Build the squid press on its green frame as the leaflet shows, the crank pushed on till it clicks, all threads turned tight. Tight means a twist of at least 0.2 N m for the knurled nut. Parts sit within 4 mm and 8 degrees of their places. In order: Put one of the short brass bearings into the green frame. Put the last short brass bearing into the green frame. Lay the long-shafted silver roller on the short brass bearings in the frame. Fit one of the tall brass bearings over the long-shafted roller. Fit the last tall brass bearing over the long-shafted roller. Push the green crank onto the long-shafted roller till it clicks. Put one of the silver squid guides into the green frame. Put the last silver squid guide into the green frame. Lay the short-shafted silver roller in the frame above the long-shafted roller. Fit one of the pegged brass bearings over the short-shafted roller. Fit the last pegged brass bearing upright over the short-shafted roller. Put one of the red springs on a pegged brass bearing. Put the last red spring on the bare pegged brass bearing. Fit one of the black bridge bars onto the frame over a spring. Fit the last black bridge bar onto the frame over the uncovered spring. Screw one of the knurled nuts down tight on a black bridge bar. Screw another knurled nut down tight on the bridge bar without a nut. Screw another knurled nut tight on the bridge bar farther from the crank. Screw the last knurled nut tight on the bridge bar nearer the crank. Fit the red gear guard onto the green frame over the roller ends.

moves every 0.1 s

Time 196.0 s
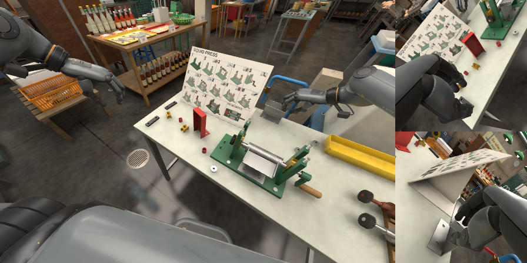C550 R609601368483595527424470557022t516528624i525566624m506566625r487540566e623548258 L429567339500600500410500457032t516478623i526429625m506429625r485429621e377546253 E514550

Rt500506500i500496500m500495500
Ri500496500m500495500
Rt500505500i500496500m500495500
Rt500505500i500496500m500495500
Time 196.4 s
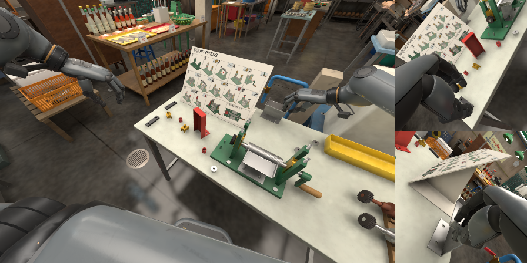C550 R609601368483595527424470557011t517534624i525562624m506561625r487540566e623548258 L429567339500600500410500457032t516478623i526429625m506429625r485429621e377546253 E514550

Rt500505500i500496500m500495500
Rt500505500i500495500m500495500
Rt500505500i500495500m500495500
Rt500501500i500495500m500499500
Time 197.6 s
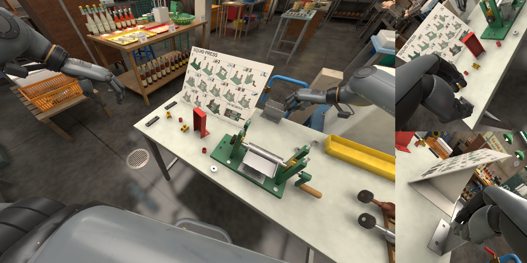C550 R609601368483595527424470557000t516542623i524555625m506555625r487540561e623548258 L429567339500600500410500457032t516478623i526429625m506429625r485429621e377546253 E514550

R500498500
R498490499m500478486r500501497
R495481497501501500500
R492480494501507499500
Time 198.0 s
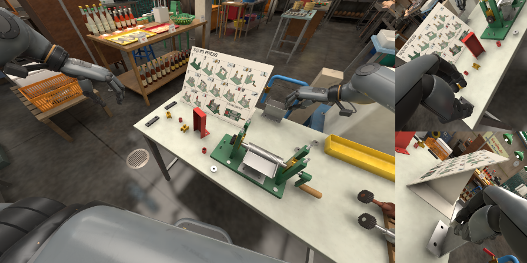C550 R608597367483595528424470558000t516542623i524555625m506555625r487541558e623546256 L429567339500600500410500457032t516478623i526429625m506429625r485429621e376546253 E514550

R488484491500514499500t508539476r500501499
R484489488500517500500
R482492487501518500500
R482494487501518500500
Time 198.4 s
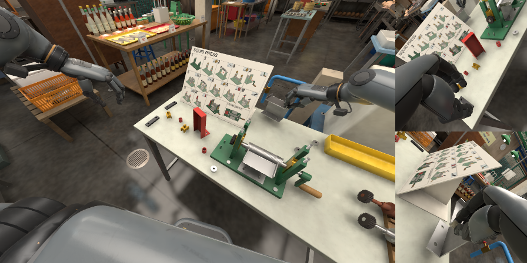C550 R602593363492595530439471574000t516542623i524555625m506555625r487542557e627538245 L429567339500600500410500457032t516478623i526429625m506429625r485429621e376546253 E514550

R482493487500517501500e500475480
R483494488500515501500e498478486
R483494489501514501500
R483495490501513501500
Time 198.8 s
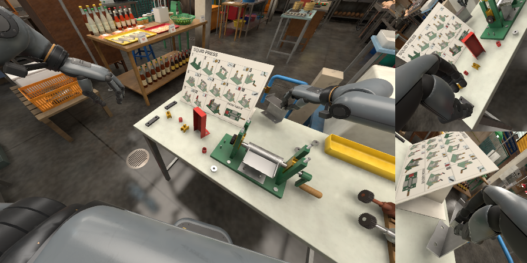C550 R595590358499595532458471586000t516542623i524555625m506555625r487542557e627529238 L429566339500600500410500457032t516478623i526429625m506429625r485429621e377546253 E514550

R482495488500515500500
R482494488500517500500
R481492488501518500500
R480492488501519500500
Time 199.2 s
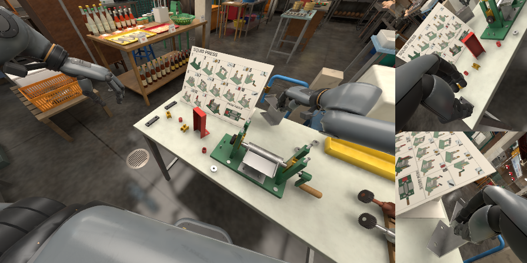C550 R589588353505595531476471593000t516542623i524555625m506555625r487542557e628532235 L429566339500600500410500457032t516478623i526429625m506429625r485429621e376546253 E514550

R480493487501519500500
R481493487501519500500
R481493488501518500500
R482493489500516500500
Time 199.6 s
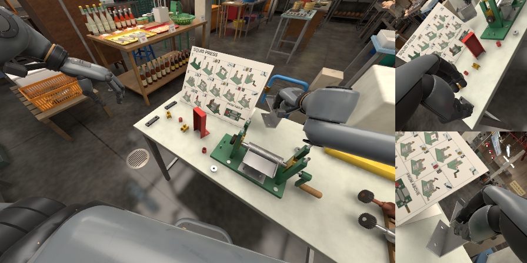C550 R579585347514595529506470595000t516542623i524555625m506555625r487542557e627534239 L429566339500600500410500457032t516478623i526429625m506429625r485429621e376546253 E514550

R486495491500513500500
R490497494500509500500
R495498497500504499500
R499499498500501499500
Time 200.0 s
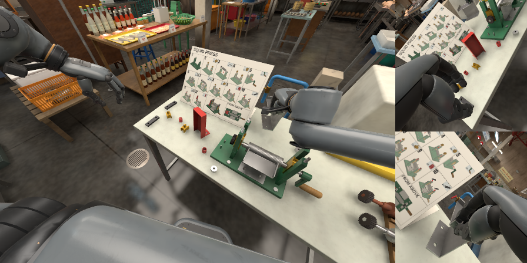C550 R575583344518595527519470593000t516542623i524555625m506555625r487542557e626534244 L429566339500600500410500457032t516478623i526429625m506429625r485429621e377546253 E514550

hold
hold
hold
R499499500e498493501
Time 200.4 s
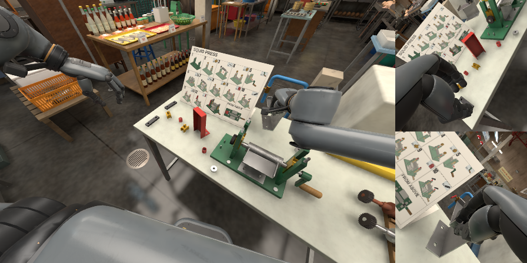C550 R575584344519595526519470594000t516542623i524555625m506555625r487542557e626534244 L429566339500600500410500457032t516478623i526429625m506429625r485429621e377546253 E514550

Re496484501
Re495479500
Re495478499
Re494479500
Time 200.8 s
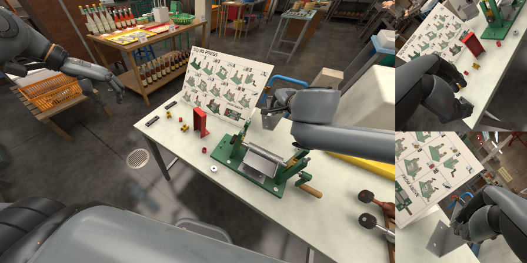C550 R575583344519595526519470593000t516542623i524555625m506555625r487542557e625526244 L429566339500600500410500457032t516478623i526429625m506429625r485429621e377546253 E514550

Rt509538477i498477488r500501499e493480501
Re493480500
Re492480501
R499499500e491479501
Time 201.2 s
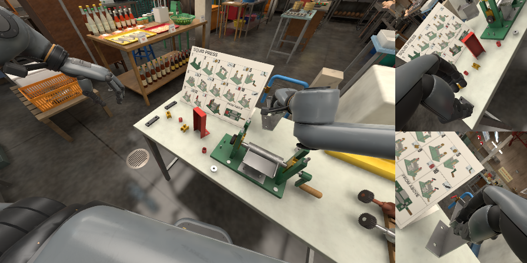C550 R575584344519595526519470593000t517542623i524555625m506554625r486543556e621518244 L429566339500600500410500457032t516478623i526429625m506429625r485429621e377546253 E514550

Re489478502
Re488478502
Re487477502
Re485476502
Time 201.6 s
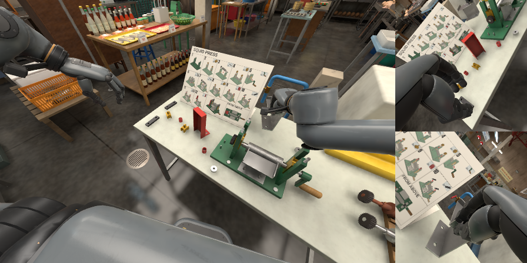C550 R575584344519595526519470593000t517542623i524555625m506554625r486543556e616508245 L429567339500600500410500457032t516478623i526429625m506429625r485429621e377546253 E514550

Re484478502
hold
hold
hold
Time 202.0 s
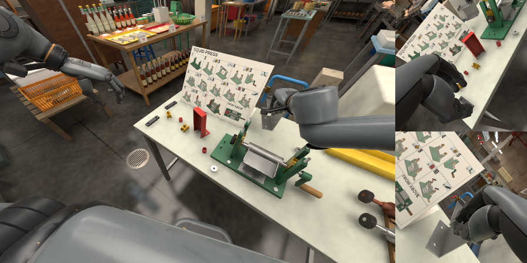C550 R575583344519595526519470593000t517542623i524555625m506554625r486543556e613503245 L429566339500600500410500457032t516478623i526429625m506429625r485429621e377546253 E514550

R500500499500503500500
R498500499500507500500
R496500498500511500500e495500513
R496500498500515500500e495503517
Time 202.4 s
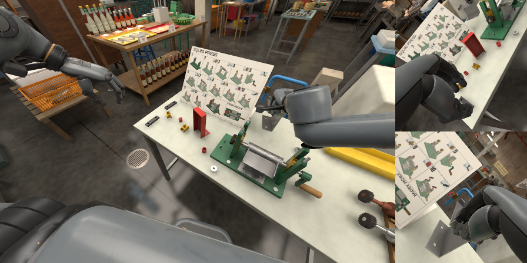C550 R575584344521595524528470591000t517542623i524555625m506554625r486543556e611502249 L429566339500600500410500457032t516478623i526429625m506429625r485429621e377546253 E514550

R496501498500517500500e493504521
R496501499500518499500e491504523
R496501499500518499500e489504524
R496501498500518500500
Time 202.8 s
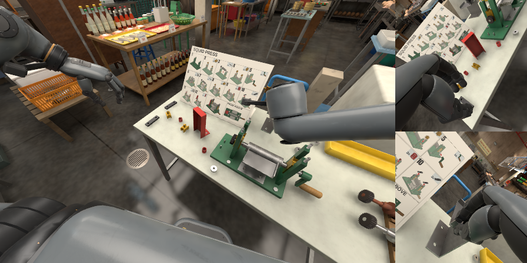C550 R573584343527595518551470581000t517542623i524555625m506554625r486543556e607504258 L429566339500600500410500457032t516478623i526429625m506429625r485429621e376546253 E514550

R496501498501518500500
R496501498500518499500
R496501498500518499500
R496500498500517500500
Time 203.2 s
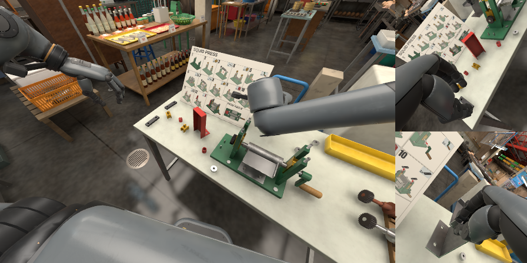C550 R572585342531595510571470564000t517542623i524555625m506554625r486543556e600504267 L429566339500600500410500457032t516478623i526429625m506429625r485429621e377546253 E514550

R496500498500517500500
R496501498500518499500e480499517
R496501498500518499500e476496516
R496500499500518500500t507538477m500477485e478497514
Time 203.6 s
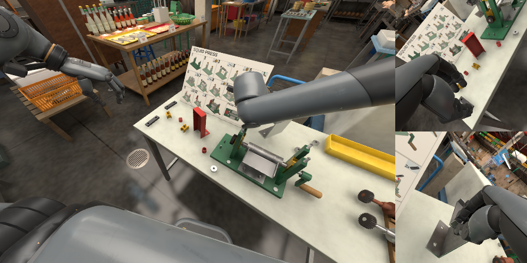C550 R570586341532595503584470546000t517542623i524555625m506554625r486543556e592503274 L429566339500600500410500457032t516478623i526429625m506429625r485429621e376546253 E514550

R497500498500518500500
R497501498500518500500
R497501498499518499500
R497501499499518499500e480502511
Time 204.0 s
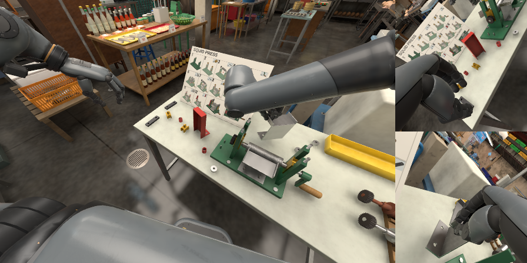C550 R569586340532595494593470521000t516542623i524555625m506554625r486543556e585505280 L429567339500600500410500457032t516478623i526429625m506429625r485429621e377546253 E514550

R497501498500517500500e477497508
R496500498500517500500e476496507
R496500498500518500500e476497508
R497501498500518499500e476499507
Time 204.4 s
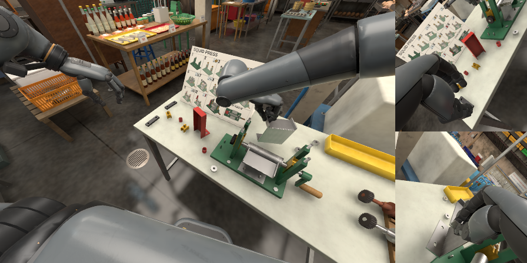C550 R568587339529595486595470496000t516542623i524555625m506554625r486543556e575504283 L429566339500600500410500457032t516478623i526429625m506429625r485429621e377546253 E514550

R497501498500517499500e477500506
R498501498499518500500e478501506
R498500498500518500500e480502506
R498501498500518500500e482505506
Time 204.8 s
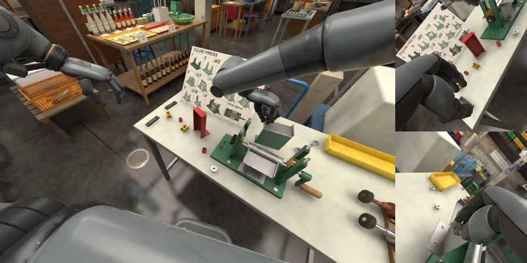C550 R566587338525594478591470471000t516542623i524555625m506554625r486543556e566505286 L429566339500600500410500457032t516478623i526429625m506429625r485429621e377546253 E514550

R498501498500517500500t508538478i498476487
R499501499499515499500
R499504499499510500500
R499507499500506500500
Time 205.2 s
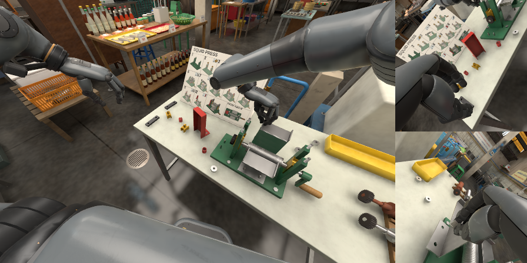C550 R565589337519594473581469449000t516542623i524555624m506554625r486543556e563508288 L429566339500600500410500457032t516478623i526429625m506429625r485429621e377546253 E514550

hold
R499501499
hold
hold
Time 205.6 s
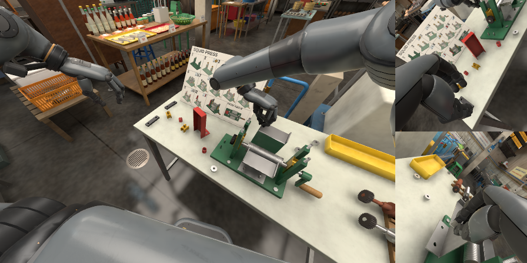C550 R565590337518594473579469447000t516542623i524555624m506554625r486543556e563509289 L429566339500600500410500457032t516478623i526429625m506429625r485429621e377546253 E514550

R496499494498499499500
R491499487497498499500e494493497
R489499485497497499500e488490495
R490499487497497499500e484490495
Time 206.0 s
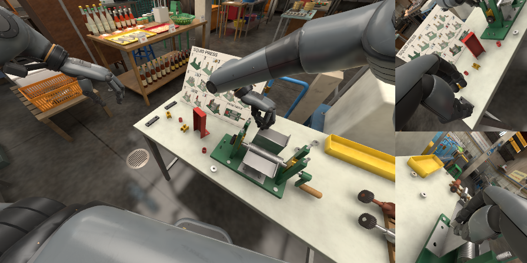C550 R562590333520594471580468450000t516542623i524555624m506554625r486543556e560507288 L429566339500600500410500457032t516478623i526429625m506429625r485429621e376546253 E514550

R493501492e488495497
R498503498
R500506500
R501507500
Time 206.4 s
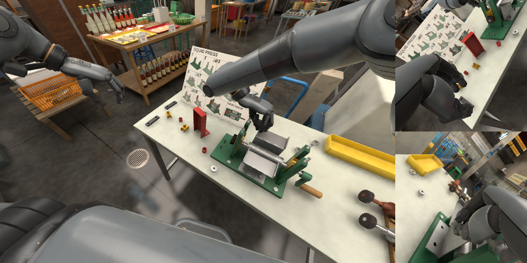C550 R560591330521593469581466452000t516542623i524555624m506554625r486543556e557506287 L429566339500600500410500457032t516478623i526429625m506429625r485429621e377546253 E514550

R500508500
R500509500
R500509499
R500508500
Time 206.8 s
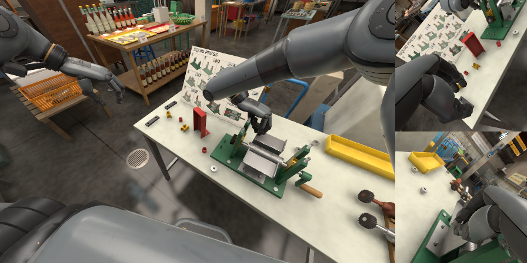C550 R560595330521593469581466452000t516542623i524555624m506554625r486543556e557508289 L429566339500600500410500457032t516478623i526429625m506429625r485429621e377546253 E514550

R500505500
hold
hold
R500501499500500500500t504520491i499487494m500488493
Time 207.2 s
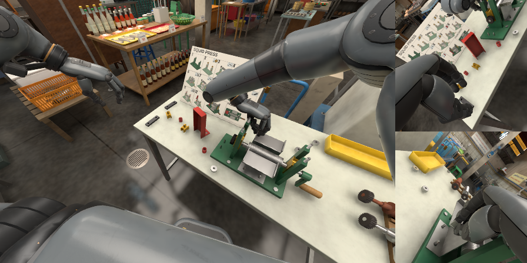C550 R560596331521593470581466452000t516542623i524555624m506554625r486543556e557509289 L429566339500600500410500457032t516478623i526429625m506429625r485429621e377546253 E514550

Rt501500500i500500501m500499500
Rt500499500i500501500m500501500
R500501500t500499500i500501500m500501500
Rt500499499i500502499m500501499
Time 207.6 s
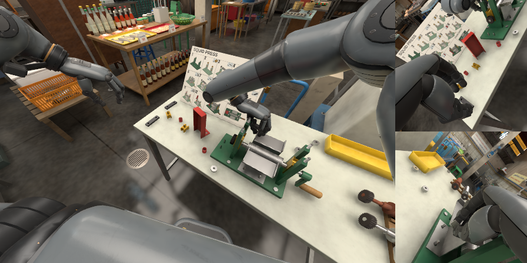C550 R560596330521593470581466452001t516539623i524557625m506557625r486543556e557509289 L429566339500600500410500457032t516478623i526429625m506429625r485429621e377546253 E514550

Rt500498499i500502499m500502499
Rt500491500i501509499m500508499r500498504
Rt500490501i501510500r500497506
Rt500493501i500505501m500505500r500498508
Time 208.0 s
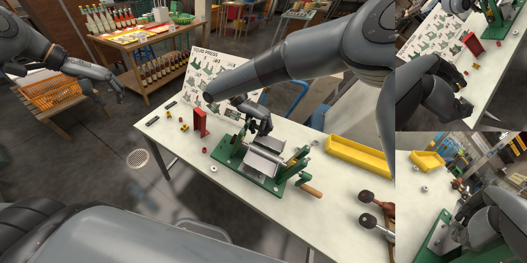C550 R560597330521593470581466452018t516531623i525566624m506564624r487540561e557509289 L429566339500600500410500457032t516478623i526429625m506429625r485429621e377546253 E514550

Rt500498500i500499500m500501500
R500495500i500497500r500500504
R500488500
R500478500r500500502
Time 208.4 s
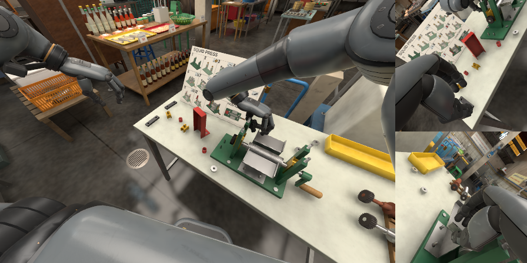C550 R560593330521593469581466452017t517530623i525564624m506564624r487540566e558508289 L429566339500600500410500457032t516478623i526429625m506429625r485429621e377546253 E514550

R500468499
R500460499
R500456500e500479486
R500456500
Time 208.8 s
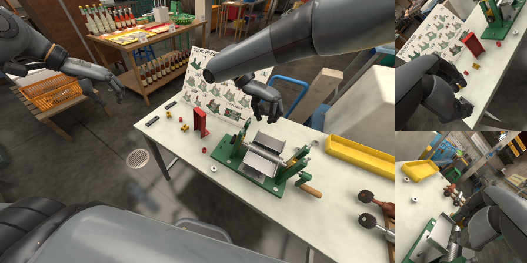C550 R560578330521593470581466452017t516530623i525563624m506564624r487540567e558500284 L429566339500600500410500457032t516478623i526429625m506429625r485429621e377546253 E514550

R500460500
R500468500e493487489
R501477500e488489490
R500486500e490493493
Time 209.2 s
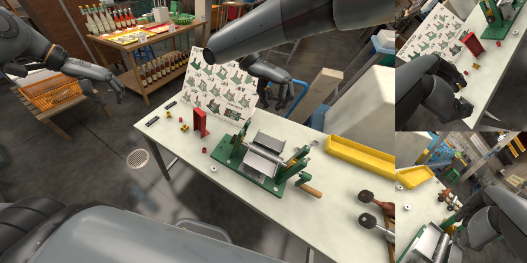C550 R560563330521593470581466452017t516530623i525563624m506564624r487540567e556494279 L429566339500600500410500457032t516478623i526429625m506429625r485429621e377546253 E514550

hold
R500499500
hold
hold
hold
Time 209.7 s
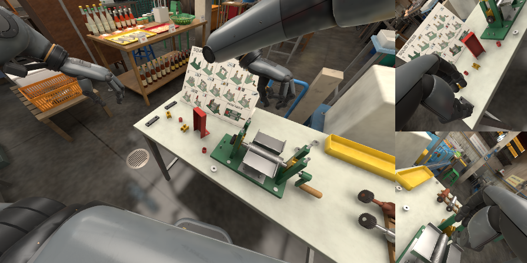C550 R560563330521593469581466452017t516530623i525563624m506564624r487540567e555493278 L429566339500600500410500457032t516478623i526429625m506429625r485429621e377546253 E514550

hold
Rt500495501i501506502m500502501r500500501
Rt500483503i502520503m500513503r500499513
Rt500468501i503530501m500524503r500509537
Rt500464498i503534497m500535500r497544552
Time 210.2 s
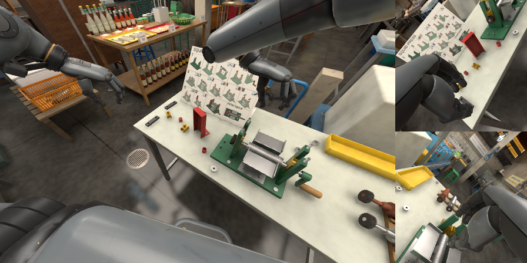C550 R560563330521593469581466452050t516513626i527583627m506577627r487539584e555493278 L429566339500600500410500457032t516478623i526429625m506429625r485429621e377546253 E514550

Rt501474496m500526499r495561539
Ri501512497m500519497r496550515
hold
Rr499513498
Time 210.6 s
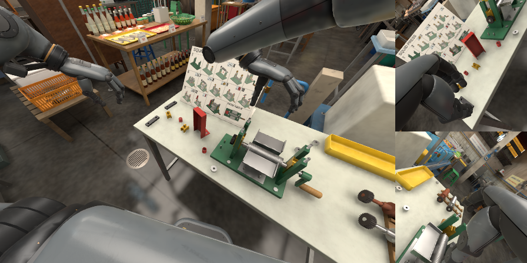C550 R560563330521593469581466452096t517488622i529606624m506606625r483599622e555493278 L429566339500600500410500457032t516478623i526429625m506429625r485429621e377546253 E514550

B500500499
B498500493
B495500482
R501500499 B491500467
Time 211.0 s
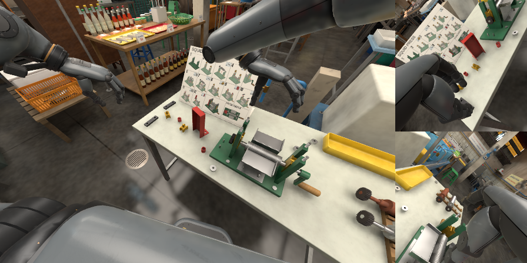C550 R560563330521593469581466452096t517488622i529606623m506607625r482607621e555493278 L429567339500600500410500457032t516478623i526429625m506429625r485429621e377546253 E514550

L502499499 B488501453
B485501442
R502500499 L502499500 B482501435
L501500500 B480501430
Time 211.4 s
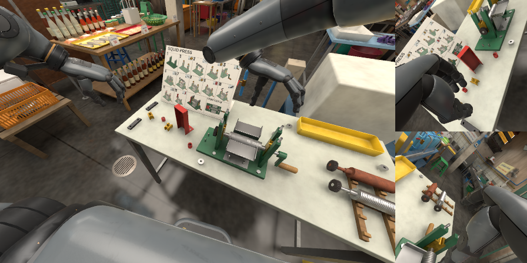C550 R560563330521593469581466452096t517488622i529606623m506607625r482607621e555493278 L429566340500600500410500457032t516478623i526429625m506429625r485429621e376546253 E514550

B479501426
R500499499 B479502422
B479502423
B480501428
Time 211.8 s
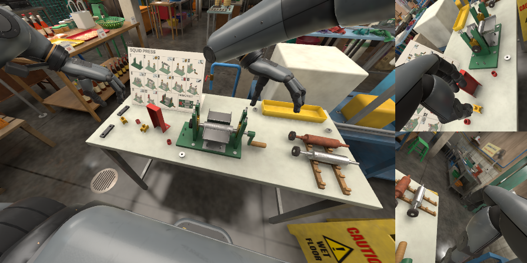C550 R561563330521593470581466452096t517488622i529606623m506607625r482607621e555493278 L429566340500600500410500457032t516478623i526429625m506429625r485429621e377546253 E514550

B482501436
B484501443
B487501452
R499500501 B490501464
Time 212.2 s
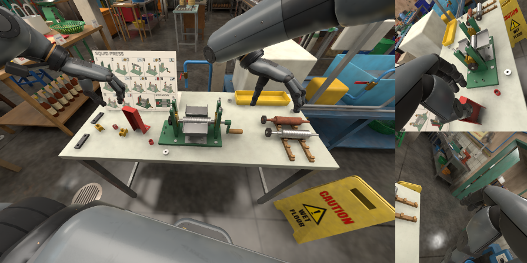C550 R561563330521593470581466452096t517488622i529606623m506607625r482607621e555493278 L429566340500600500410500457032t516478623i526429625m506429625r485429621e377546254 E514550

B494501477
L499500500 B497500491
R498500501 L497500500
hold
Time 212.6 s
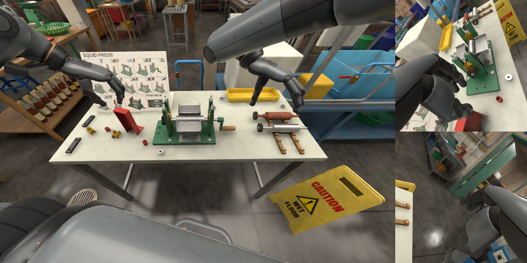C550 R560563330521593470581466452096t517488622i529606623m506607625r482607621e555493278 L429566340500600500410500457032t516478623i526429625m506429625r485429621e377546253 E514550

hold
hold
hold
hold
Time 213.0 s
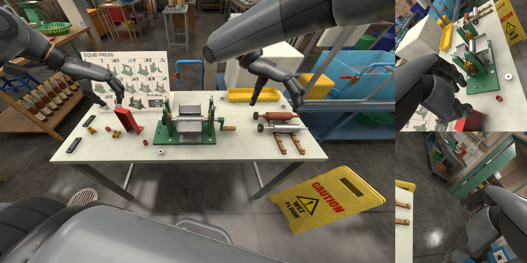C550 R560563330521593469581466452096t517488622i529606623m506607625r482607621e555493278 L429566340500600500410500457032t516478623i526429625m506429625r485429621e376546253 E514550

R500502500 L500503500
R500509500e500509500 L500509500e500509500
R500518500e500518500 L500518500e500518500
R500524500e500523501 L500524500e500523499
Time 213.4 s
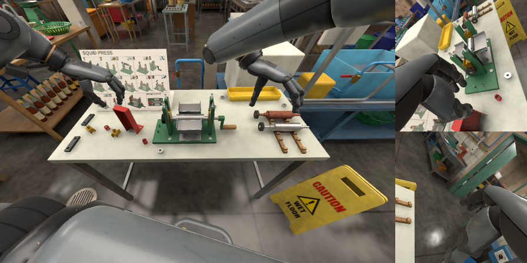C550 R560563330521593470581466452096t517488622i529606623m506607625r482607621e555493278 L429567340500600500410500457032t516478623i526429625m506429625r485429621e377546253 E514550

R500525500e500522501 L500525500e500522499
R500524500e500521501 L500523500e500521499
R500519499e500519500 L500519500e500520500
R500516500e500518499 L500516500e500519501
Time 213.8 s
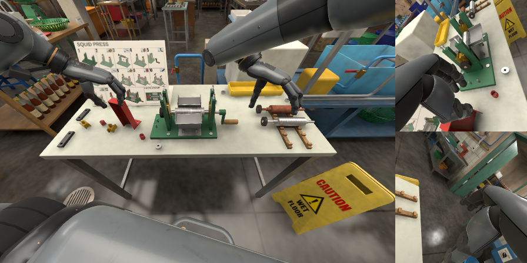C550 R560565330521593469581466452096t517488622i529606623m506607625r482607621e555494279 L429568340500600500410500457032t516478623i526429625m506429625r485429621e377547253 E514550

R500512500e500517498 L500512499e500517501
Re500510498 Le500509501
hold
hold
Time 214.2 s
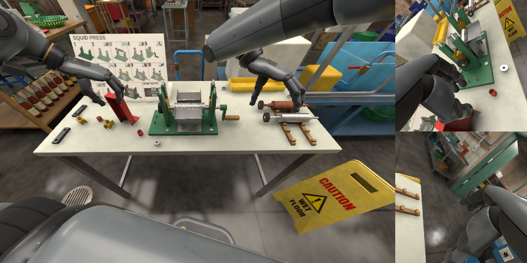C550 R560562330521593469581466452096t517488622i529606623m506607625r482607621e555493278 L429566339500600500410500457032t516478623i526429625m506429625r485429621e377546253 E514550

hold
hold
hold
hold
